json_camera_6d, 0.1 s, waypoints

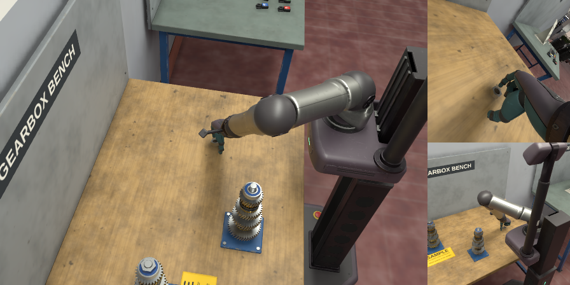R 13 1 1580, -6 65 76, -29 -74 61, 43, tips 15 7 125, 15 87 125, 7 44 74, -10 40 66, -21 39 60. Base. Camera 1236, 6 -65 -76
{"arm": {"position": [0.013, 0.001, 1.580], "rotation": [-0.955, 0.182, -0.233, -0.289, -0.740, 0.607], "gripper": 0.043, "thumb": [0.015, 0.007, 0.125], "index": [0.015, 0.087, 0.125], "middle": [0.007, 0.044, 0.074], "ring": [-0.010, 0.040, 0.066], "little": [-0.021, 0.039, 0.060]}, "base": [0.000, 0.000, 0.000]}

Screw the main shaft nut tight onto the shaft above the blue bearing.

{"arm": {"position": [0.010, -0.008, 1.586], "rotation": [-0.956, 0.181, -0.233, -0.288, -0.740, 0.608], "gripper": 0.043, "thumb": [0.015, 0.007, 0.125], "index": [0.015, 0.086, 0.126], "middle": [0.006, 0.044, 0.073], "ring": [-0.010, 0.040, 0.066], "little": [-0.021, 0.039, 0.059]}, "base": [0.000, 0.000, 0.000]}
